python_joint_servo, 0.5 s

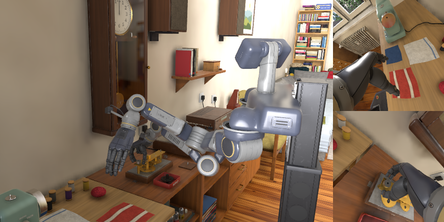R joints -33 45 38 81 -30 -79 2, 616 -151 103, -1 0 -100, 98 -20 0, 44, tips 15 18 124, 24 77 125, 6 76 125, -10 40 65, -21 39 59. L joints -46 77 56 81 -95 -100 59, 533 210 248, 12 -11 -99, 3 -99 11, 96, tips 15 12 123, 21 -106 124, 4 -106 125, -13 -107 122, -28 -104 102. Torso joints 518. Base. Camera -1 1128 709, 34 -91 -24, -94 -35 2
right.servo_j([-0.572, 0.786, 0.656, 1.405, -0.530, -1.379, 0.036])
right.gripper.move(0.044)
right.move_thumb(0.015, 0.018, 0.124)
right.move_index(0.024, 0.077, 0.125)
right.move_middle(0.006, 0.076, 0.125)
right.move_ring(-0.010, 0.040, 0.065)
right.move_little(-0.021, 0.039, 0.059)
left.servo_j([-0.796, 1.339, 0.978, 1.416, -1.652, -1.745, 1.035])
left.gripper.move(0.096)
left.move_thumb(0.015, 0.012, 0.123)
left.move_index(0.021, -0.106, 0.124)
left.move_middle(0.004, -0.106, 0.125)
left.move_ring(-0.013, -0.107, 0.122)
left.move_little(-0.028, -0.104, 0.102)
torso.move(0.518)
base.move(0.000, 0.000, 0.000)

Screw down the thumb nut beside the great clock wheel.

right.servo_j([-0.254, 0.884, 0.596, 1.196, 0.098, -1.628, -1.020])
right.gripper.move(0.043)
right.move_ring(-0.010, 0.040, 0.066)
base.move(0.000, 0.000, 0.001)
